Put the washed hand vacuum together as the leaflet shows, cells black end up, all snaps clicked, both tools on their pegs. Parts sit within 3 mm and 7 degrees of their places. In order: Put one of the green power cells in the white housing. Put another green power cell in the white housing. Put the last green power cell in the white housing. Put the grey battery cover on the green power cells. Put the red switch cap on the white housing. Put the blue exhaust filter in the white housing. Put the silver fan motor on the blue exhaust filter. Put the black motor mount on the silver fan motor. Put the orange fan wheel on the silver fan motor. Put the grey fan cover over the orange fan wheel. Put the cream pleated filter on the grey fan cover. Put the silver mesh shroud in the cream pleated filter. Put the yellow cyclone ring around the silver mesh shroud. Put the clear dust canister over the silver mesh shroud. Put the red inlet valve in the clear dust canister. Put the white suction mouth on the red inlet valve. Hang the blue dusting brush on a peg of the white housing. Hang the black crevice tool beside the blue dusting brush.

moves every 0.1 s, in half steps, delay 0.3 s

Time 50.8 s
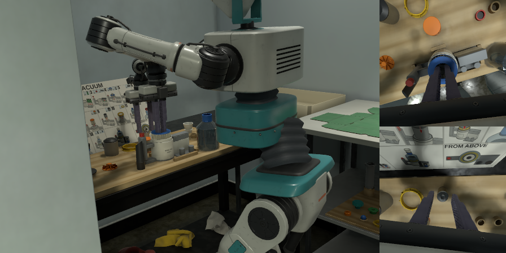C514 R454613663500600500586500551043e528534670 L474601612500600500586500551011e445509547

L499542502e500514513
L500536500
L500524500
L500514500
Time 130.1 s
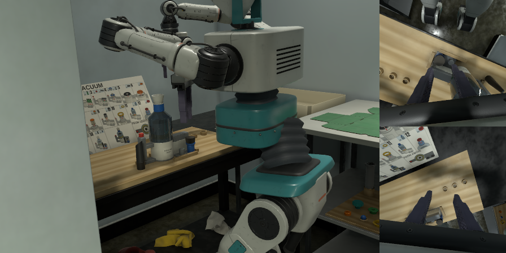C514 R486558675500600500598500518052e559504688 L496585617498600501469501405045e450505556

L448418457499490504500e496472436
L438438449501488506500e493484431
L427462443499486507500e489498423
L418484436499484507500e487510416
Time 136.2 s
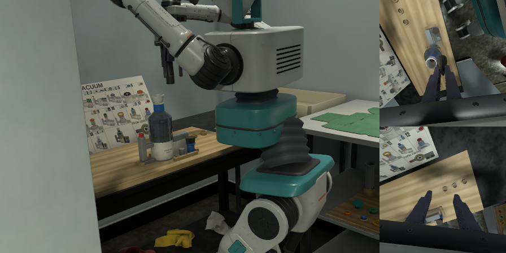C514 R486558675500600500598500518052e559503688 L487536606489599493555500416011e463478543

L512600507e488528529
L503596502e484530523
L500588500e486528522
L500574500
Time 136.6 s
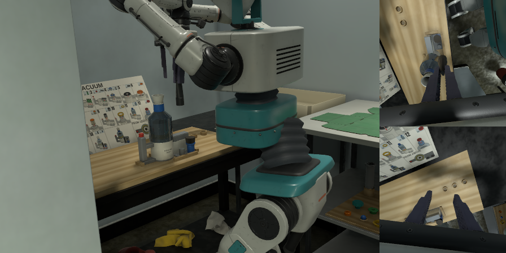C514 R486558675500600500598500518052e559504688 L494560610491599492565500424011e462484552

L500556500
L500534500
hold
L500502500
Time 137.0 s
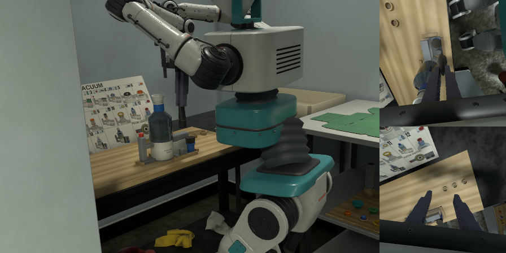C514 R486558674500600500598500519052e559503688 L494578610491599492565499424011e459490557

hold
hold
L490502510
L484510518
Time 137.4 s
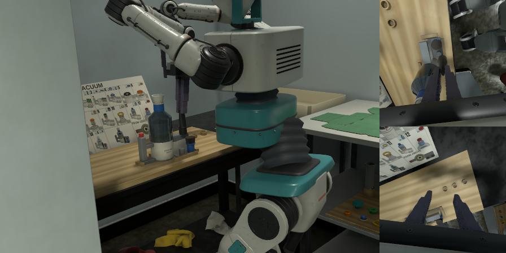C514 R486558674500600500598500518052e559503688 L494581610491599492565500424011e459491557

L489530514
L496546505
L500552500502500501500e501516518
L500550500e502514517
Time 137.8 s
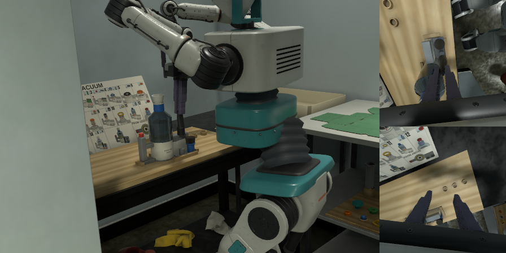C514 R486558674500600500598500518052e559503688 L492584613491599492565499424011e458493559

L500538500
L500526500
L500524500
L500530500
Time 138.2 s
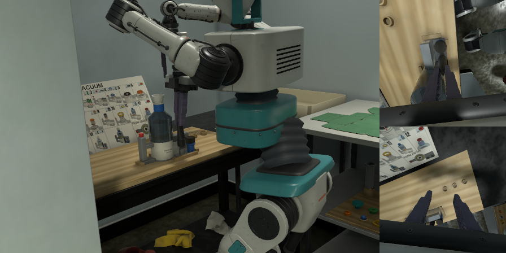C514 R486558675500600500598500518052e559504688 L492595613491599492565500424011e458497563

L500528500
L500522500
L500512500
hold
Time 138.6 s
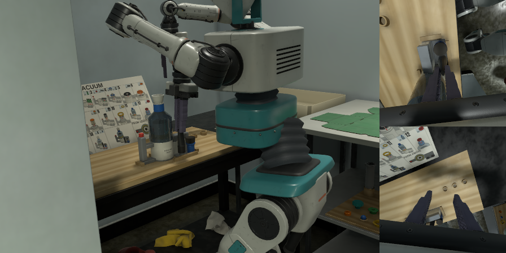C514 R486558675500600500598500518052e559503688 L492601613491599492565500424011e457500565

hold
L500502500500500500511
hold
hold
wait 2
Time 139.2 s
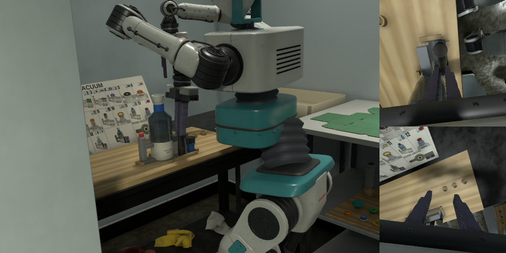C514 R486558674500600500598500518052e559503688 L492602613491599492565500424011e457500565

hold
L500486500
L499460502
L499432502e507464478
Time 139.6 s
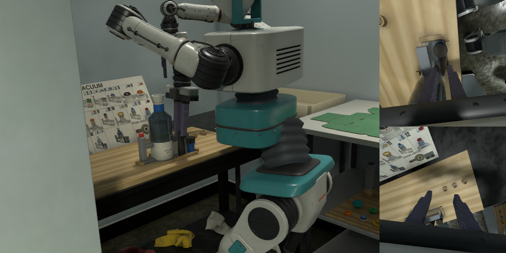C514 R486558674500600500598500518052e559504688 L492602613491599492565500424022e457501565

L500408500e511454470
L498394496e511456466
L495390491e508460458
L491390485e506462454
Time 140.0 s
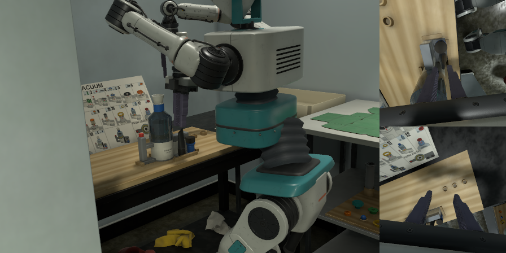C514 R486558674500600500598500519052e559503688 L492588613491599493565501424022e458494560

L488392480e505466451
L477416464500500497500e494478437
L460456441502500494500e477498413
L448500424505500494500
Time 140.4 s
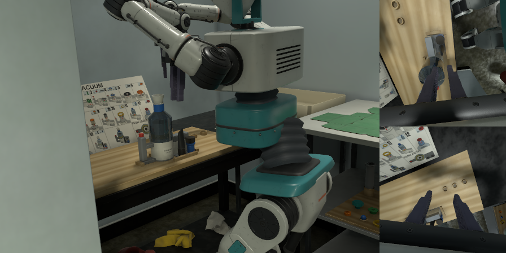C514 R486558674500600500598500518052e559503688 L490564610491599493565501424022e459485550

L446532417504498495500
L446550417504498495500
L446554420504500495500e474554396
L449554425504500495500e485554402
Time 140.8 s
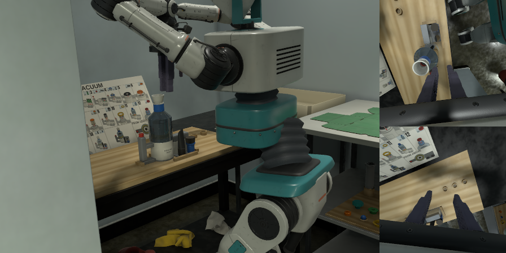C514 R486558674500600500598500519052e559504688 L480562595495600497565501424022e452489529

L456556436501500496500e491554417
L469554453500500497500e496546444
L483548474e496532469
L491532488500500500500e498516486
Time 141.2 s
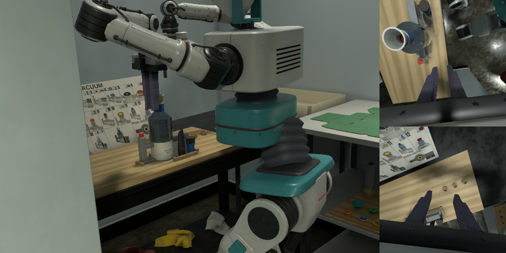C514 R486558674500600500598500518052e559503688 L469574579500600500565500424022e448502507

L498514496e498506496
hold
hold
hold
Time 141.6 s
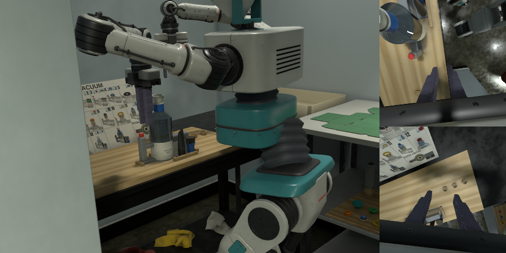C514 R486558675500600500598500518052e559504688 L466581575501600500565500424022e448506502

hold
hold
hold
hold
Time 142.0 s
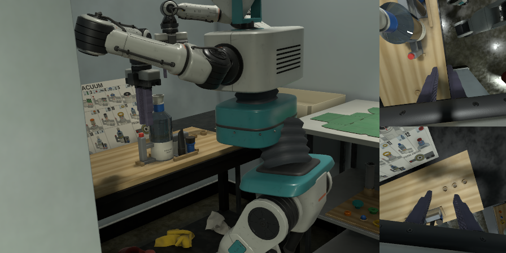C514 R486558674500600500598500518052e559503688 L466581575500600500565500424022e447507502

hold
hold
hold
hold
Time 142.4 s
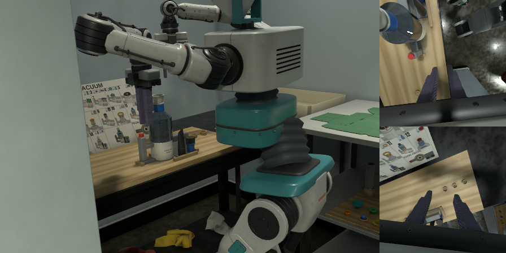C514 R486558674500600500598500518052e559503688 L466581575500600500565500424022e447507502

hold
hold
hold
hold
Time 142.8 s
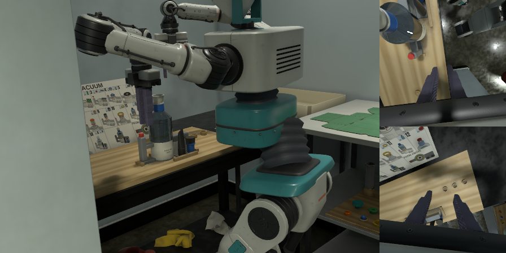C514 R486558674500600500598500518052e559503688 L466581575500600500565500424022e447507502

done
